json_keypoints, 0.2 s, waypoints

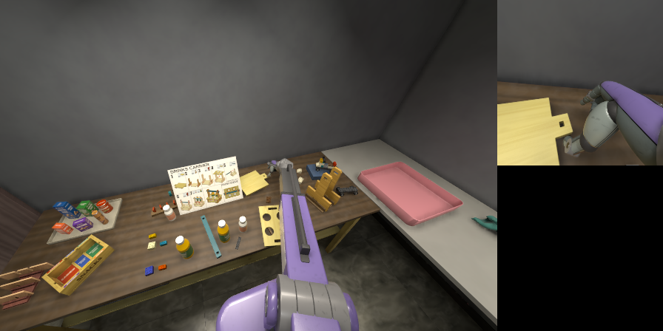R 790 -254 76, 21 34 -92, 89 -45 3, 43, tips 15 6 122, 15 89 122, 6 37 87, -9 32 78, -18 32 70. Base. Camera 36 144 897, 70 -23 -67, -31 -95 0
{"arm": {"points": [764.9, -294.6, 185.8, 761.7, -239.9, 74.6, 817.5, -267.9, 76.7], "thumb": [14.8, 5.5, 122.2], "index": [15.2, 89.3, 122.2], "middle": [5.9, 36.8, 86.6], "ring": [-8.9, 31.6, 78.3], "little": [-18.4, 31.7, 70.3]}, "base": [0.0, 0.0, 0.000]}

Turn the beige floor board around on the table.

{"arm": {"points": [777.1, -296.3, 188.1, 764.0, -245.1, 76.0, 823.4, -262.7, 78.2], "thumb": [14.8, 5.7, 122.2], "index": [15.0, 89.6, 122.3], "middle": [5.8, 36.7, 86.6], "ring": [-9.0, 31.4, 77.9], "little": [-18.0, 32.0, 71.0]}}
